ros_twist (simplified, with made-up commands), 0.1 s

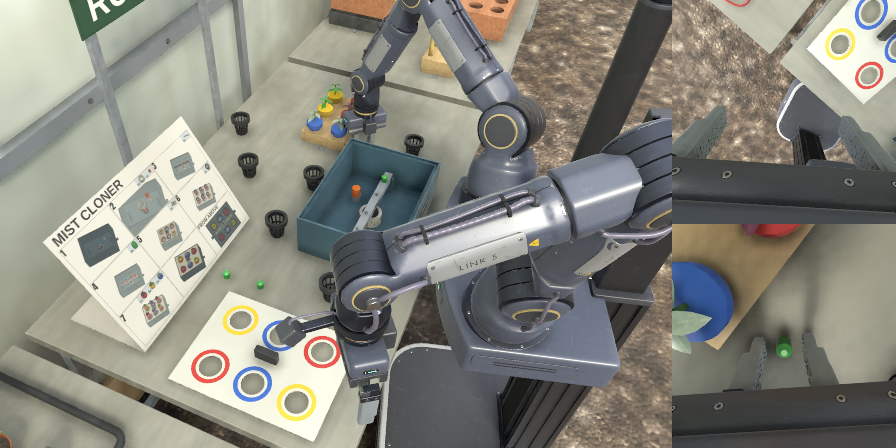R 377 -486 15, 0 0 -100, -87 -49 0, 35. L 320 400 325, 0 0 -100, 35 -94 0, 110. Base. Camera 312 792 1025, 7 -69 -72, -99 -13 3

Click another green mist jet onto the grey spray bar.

right_twist: {linear: {x: -0.002, y: -0.003, z: -0.001}, angular: {x: 0.00, y: 0.00, z: 0.00}}
right_gripper: {position: 0.000}
left_twist: {linear: {x: 0.000, y: 0.000, z: 0.000}, angular: {x: 0.00, y: 0.00, z: 0.00}}
left_gripper: {position: 0.110}
cmd_vel: {linear: {x: 0.000, y: 0.000}, angular: {z: 0.00}}
